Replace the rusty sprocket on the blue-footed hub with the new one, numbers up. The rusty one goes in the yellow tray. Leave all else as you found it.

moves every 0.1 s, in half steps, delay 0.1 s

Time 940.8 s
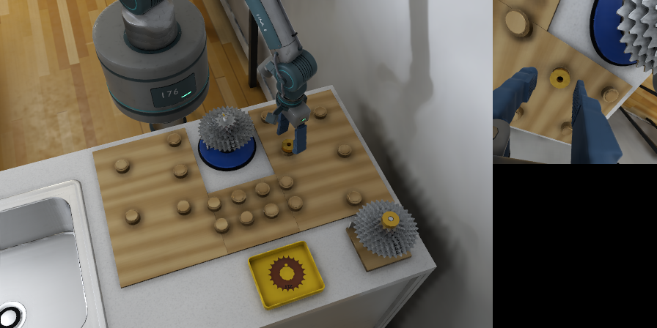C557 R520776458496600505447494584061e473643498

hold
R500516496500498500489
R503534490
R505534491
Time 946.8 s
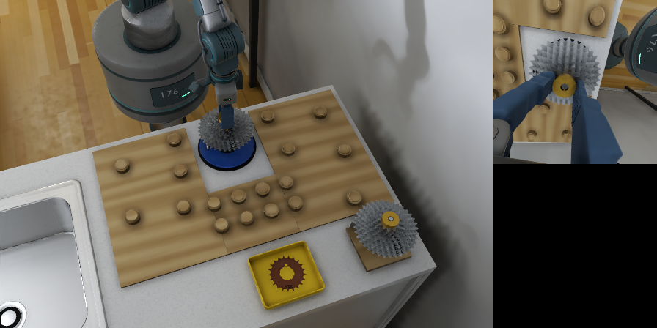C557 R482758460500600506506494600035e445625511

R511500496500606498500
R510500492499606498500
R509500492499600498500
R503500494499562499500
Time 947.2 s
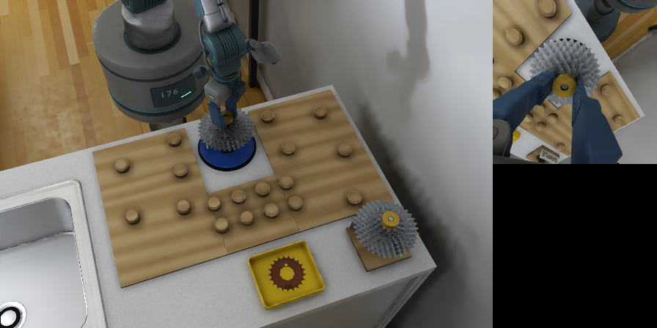C557 R485758458504600504575494566035e445625511

R500500500498522499513
hold
hold
hold
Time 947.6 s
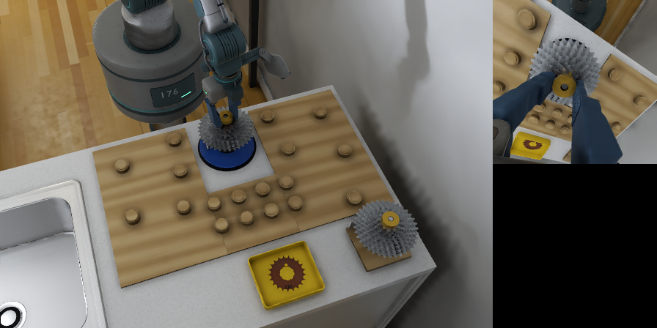C557 R485758458505600503586494551047e445625511

R497496501
R498484503506500501500
R499472506514500503500
R492474502522500505500
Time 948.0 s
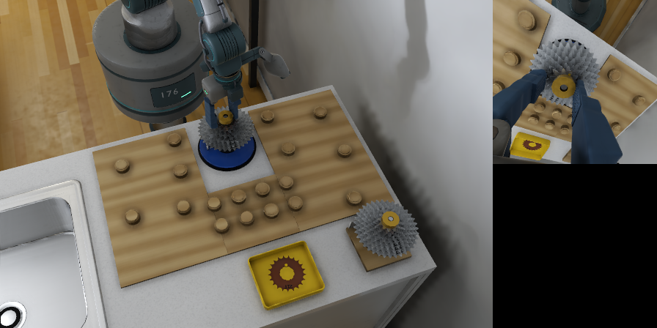C557 R485756458504600506586493551048e445625511

R482486499524500506500
R483498498517500507500
R491506500507500504500
R498506504
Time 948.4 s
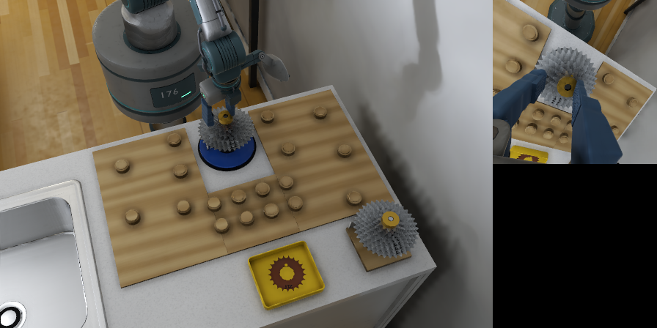C557 R483754458500598520586490549048e446628506

hold
hold
R491504491
R483504480
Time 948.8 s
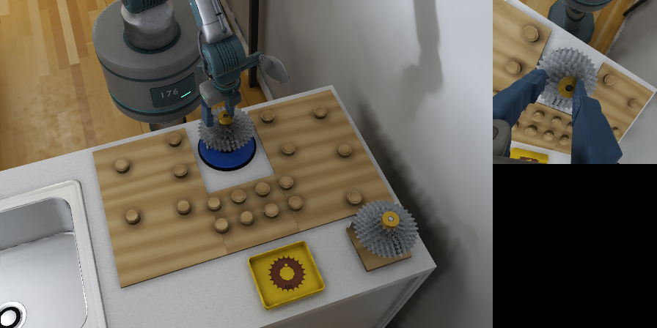C557 R483754458500598520586490549048e446628505

R472504485
R465504498
R469504516
R478504529
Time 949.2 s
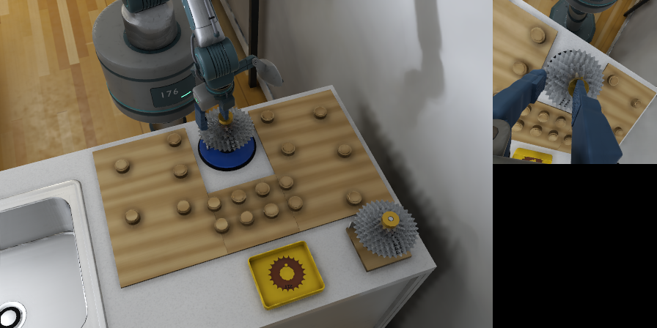C557 R478754455501598520586489549048e443627505

R494504537
R513504536
R529504522
R535504507
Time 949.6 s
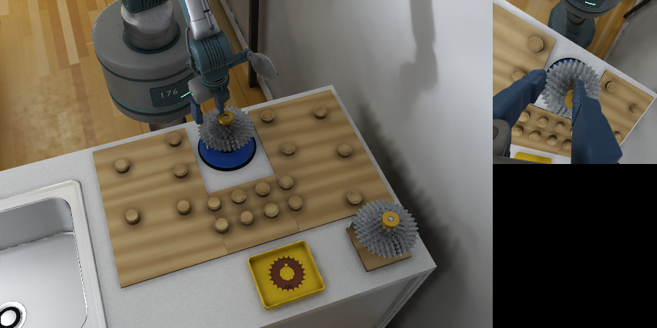C557 R477754461500598520586490549048e444626508

R532504487
R520504474
R502504467
R485504469
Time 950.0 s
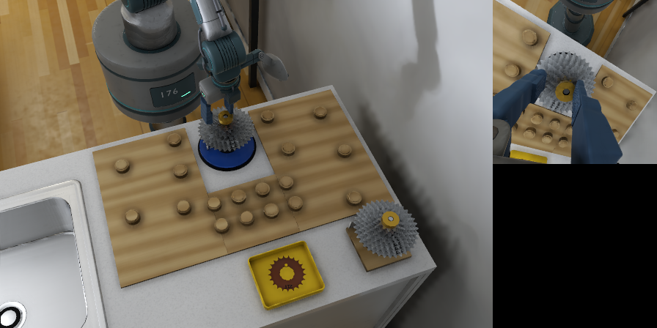C557 R483754458500598520586490549048e446628505

R471504482
R465504498
R468504517
R477504531
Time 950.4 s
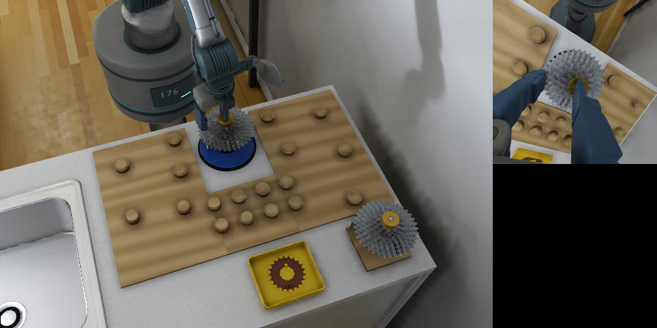C557 R478754455501598520586489549048e443627505

R494504537
R513504536
R526504523
R535504507
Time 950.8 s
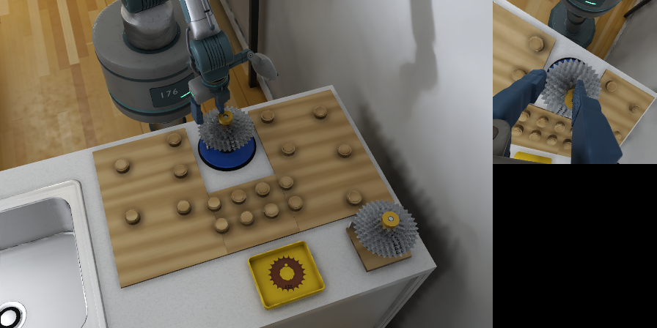C557 R477754461500598519586490549048e444626508

R532504487
R521504473
R501504469
R484504471
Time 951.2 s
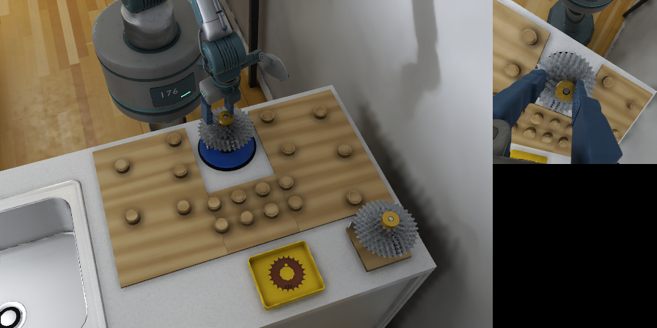C557 R483754458500598520586490549048e446628504

R471504482
R465504498
R467504516
R475504530
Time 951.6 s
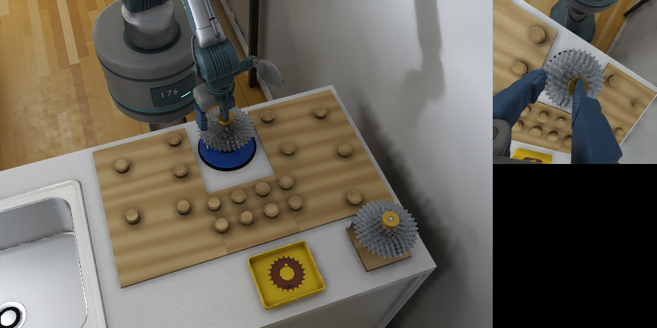C557 R478755455501598520586489549048e443627505

R494504537
R513504536
R526504523
R535504507
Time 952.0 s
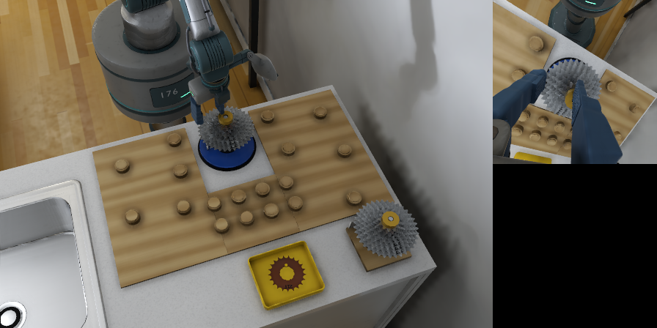C557 R477755461500598519586490549048e444626508

R532504487
R520504474
R501504469
R484504471
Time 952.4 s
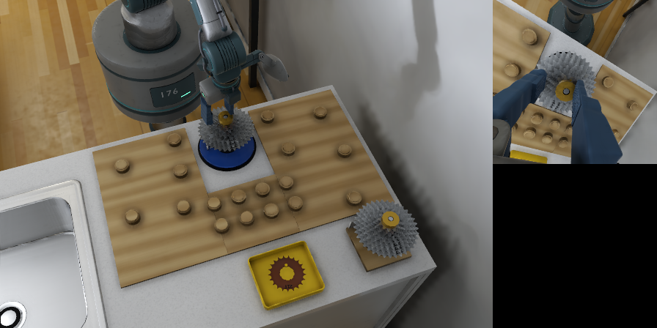C557 R483755458500598520586490549048e446628504

R471504482
R465504498
R467504516
R475504530
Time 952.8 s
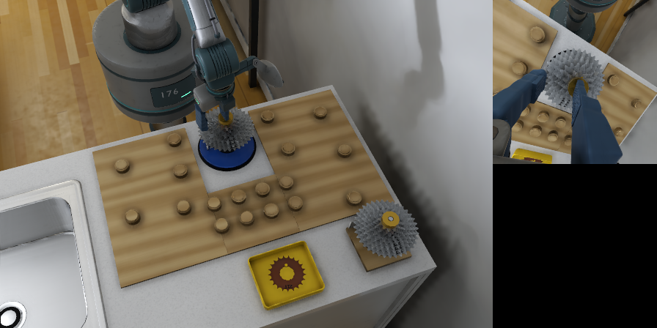C557 R478755455501598520586489549048e444627505

R494504537
R513504536
R526504523
R533504506
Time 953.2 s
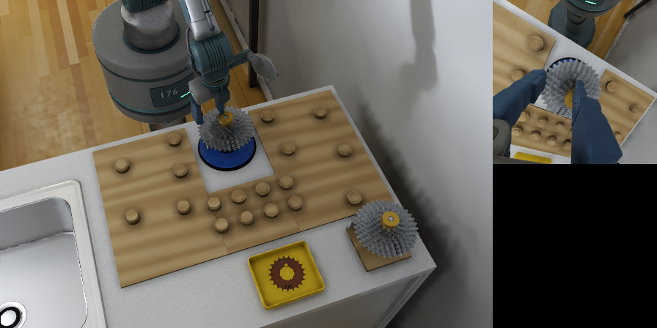C557 R478755461500598519586490549048e444626508

R527504487
R517504477
R508504481
hold
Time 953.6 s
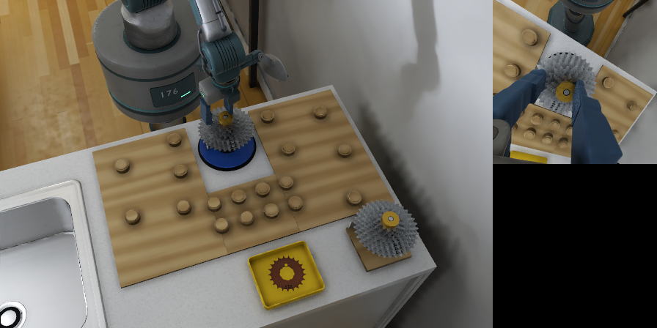C557 R482755459500598520586490549048e446628505

hold
hold
R493504487
R485504476
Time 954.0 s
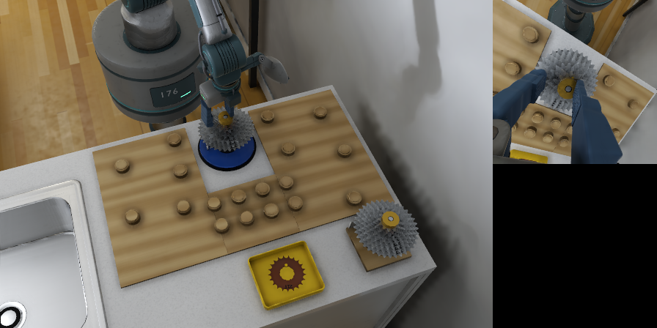C557 R482755458500598520586490549048e446628504

R474504482
R464504495
R468504515
R475504530
